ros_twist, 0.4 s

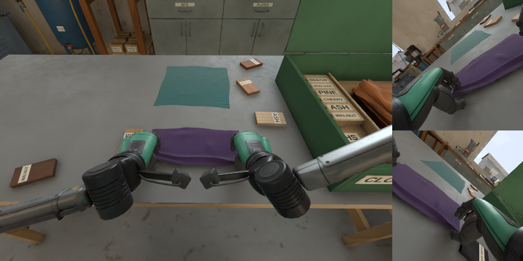R 426 -109 827, 27 0 -96, 96 0 27, 37, tips 15 21 124, 21 73 126, 4 72 125, -13 73 121, -28 75 109. L 426 111 827, 28 1 -96, -96 -1 -28, 36, tips 15 -21 125, 21 -72 126, 4 -72 125, -12 -72 122, -28 -75 109. Base. Head 0 38. Camera 168 0 1233, 66 0 -76, 0 -100 0

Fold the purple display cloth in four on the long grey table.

right_twist: {linear: {x: -0.013, y: 0.000, z: 0.004}, angular: {x: 0.00, y: 0.07, z: 0.00}}
right_gripper: {position: 0.037}
right_thumb: {thumb_x: 0.000, thumb_y: 0.000, thumb_z: 0.000}
right_index: {index_x: 0.000, index_y: 0.000, index_z: 0.000}
right_middle: {middle_x: 0.000, middle_y: 0.000, middle_z: 0.000}
right_ring: {ring_x: 0.000, ring_y: 0.000, ring_z: 0.000}
right_little: {little_x: 0.000, little_y: 0.000, little_z: 0.000}
left_twist: {linear: {x: -0.012, y: 0.000, z: 0.005}, angular: {x: 0.00, y: 0.08, z: 0.00}}
left_gripper: {position: 0.036}
left_thumb: {thumb_x: 0.000, thumb_y: 0.000, thumb_z: 0.000}
left_index: {index_x: 0.000, index_y: 0.000, index_z: 0.000}
left_middle: {middle_x: 0.000, middle_y: 0.000, middle_z: 0.000}
left_ring: {ring_x: 0.000, ring_y: 0.000, ring_z: 0.000}
left_little: {little_x: 0.000, little_y: 0.000, little_z: 0.000}
cmd_vel: {linear: {x: 0.000, y: 0.000}, angular: {z: 0.000}}
head: {pan: 0.00, tilt: 0.00}
